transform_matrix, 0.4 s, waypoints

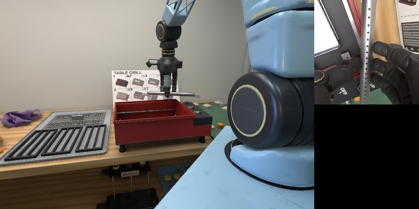R 511 -320 190, 10 -18 -98, 48 -86 20, 14, tips 0 -20 175, 30 17 178, 0 17 178, -30 18 177. Base. Camera 66 360 372, 57 -76 -30, -80 -60 0
matrix: 0.874 0.476 0.102 0.511 0.487 -0.856 -0.176 -0.320 0.003 0.203 -0.979 0.190; gripper: 0.014; thumb: 0.000 -0.020 0.175; index: 0.030 0.017 0.178; middle: 0.000 0.017 0.178; ring: -0.030 0.018 0.177
base: 0.000 0.000 0.000

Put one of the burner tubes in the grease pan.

matrix: 0.654 0.730 0.196 0.551 0.756 -0.634 -0.162 -0.198 0.006 0.255 -0.967 0.176; gripper: 0.000; thumb: 0.000 -0.003 0.168; index: 0.030 0.009 0.175; middle: 0.000 0.007 0.175; ring: -0.030 0.010 0.174
